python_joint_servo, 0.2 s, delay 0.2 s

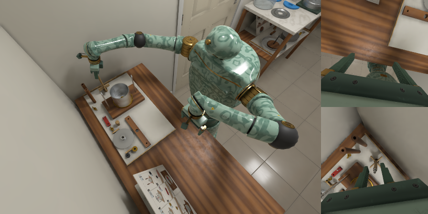R joints 104 50 -77 53 112 -113 68, 625 -506 193, 21 -12 -97, -50 -87 0, 34. L joints 142 36 -110 115 155 -100 103, 400 139 247, -1 0 -100, 1 -100 0, 110. Torso joints 283. Base. Camera 709 316 1004, -28 -40 -87, -80 61 -2
right.servo_j([1.820, 0.878, -1.350, 0.932, 1.959, -1.978, 1.193])
right.gripper.move(0.034)
left.servo_j([2.479, 0.630, -1.917, 2.015, 2.697, -1.748, 1.790])
left.gripper.move(0.110)
torso.move(0.283)
base.move(0.000, 0.000, 0.000)

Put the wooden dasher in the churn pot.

right.servo_j([1.748, 0.905, -1.346, 0.981, 1.916, -1.893, 1.179])
